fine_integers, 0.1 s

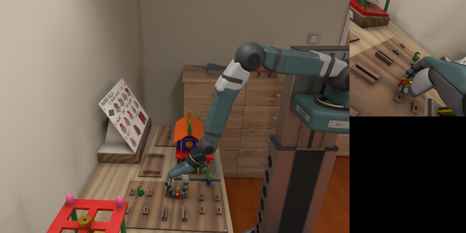R 130 -571 33, 10 0 -99, -5 -100 0, 18, tips 15 31 124, 21 64 125, 4 64 125. Base. Camera 945 -541 745, -91 -4 -42, -5 100 -1
13043,-57125,3267,31353,-809,1645,1825,1500,3055,12450,2105,6381,12525,371,6378,12523,0,0,0

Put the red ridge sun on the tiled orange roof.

13044,-57129,3280,31352,-808,1646,932,1500,3547,12450,2105,5880,12527,371,5884,12525,-4,0,1
